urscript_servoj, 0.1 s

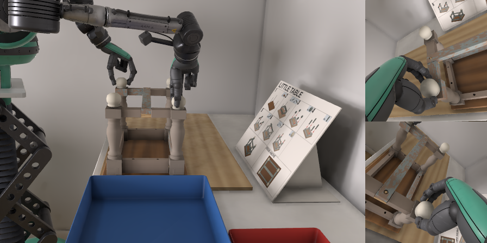R joints 112 84 -114 85 128 -72 -75, 435 -433 248, 0 0 -100, 37 93 0, 32, tips 17 23 124, 25 69 125, 6 72 126, -9 41 57, -22 41 52. L joints 101 10 -100 114 57 -87 104, 376 -98 248, 1 0 -100, -100 5 -1, 34, tips 17 -22 125, 25 -71 126, 6 -70 125, -10 -41 57, -22 -41 52. Torso joints 323. Base. Camera 25 -1293 459, 43 86 -27, 90 -44 4
servoj([1.9485, 1.4676, -1.9887, 1.4879, 2.2336, -1.2609, -1.3056]) # right
rq_move(169) # right
set_thumb([0.017, 0.023, 0.124]) # right
set_index([0.025, 0.069, 0.125]) # right
set_middle([0.006, 0.072, 0.126]) # right
set_ring([-0.009, 0.041, 0.057]) # right
set_little([-0.022, 0.041, 0.052]) # right
servoj([1.7658, 0.1808, -1.7403, 1.9937, 1.0005, -1.5204, 1.8216]) # left
rq_move(166) # left
set_thumb([0.017, -0.022, 0.125]) # left
set_index([0.025, -0.071, 0.126]) # left
set_middle([0.006, -0.070, 0.125]) # left
set_ring([-0.010, -0.041, 0.057]) # left
set_little([-0.022, -0.041, 0.052]) # left
set_torso([0.323])
set_base([0.000, 0.000, 0.0000])

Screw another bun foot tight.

servoj([1.9185, 1.3276, -2.0063, 1.3150, 2.3216, -1.4539, -1.6257]) # right
rq_move(164) # right
set_thumb([0.016, 0.022, 0.124]) # right
set_index([0.024, 0.070, 0.125]) # right
set_middle([0.006, 0.074, 0.126]) # right
set_ring([-0.010, 0.040, 0.058]) # right
set_little([-0.021, 0.041, 0.052]) # right
servoj([1.7471, 0.0735, -1.7229, 1.8826, 1.0779, -1.7029, 2.0693]) # left
rq_move(161) # left
set_thumb([0.017, -0.021, 0.125]) # left
set_middle([0.006, -0.070, 0.124]) # left
